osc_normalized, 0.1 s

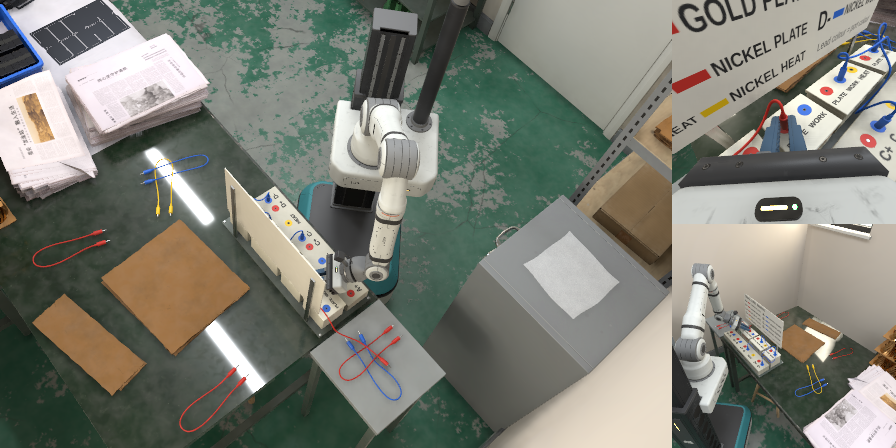R 524 -156 105, 8 -86 -50, -100 -9 0, 11. Base. Camera 1343 -179 1888, -50 4 -87, -9 99 10

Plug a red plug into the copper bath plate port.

[0.000, 0.000, 0.000, 0.000, 0.000, 0.000, 0.54, 0.000, 0.000, 0.000]
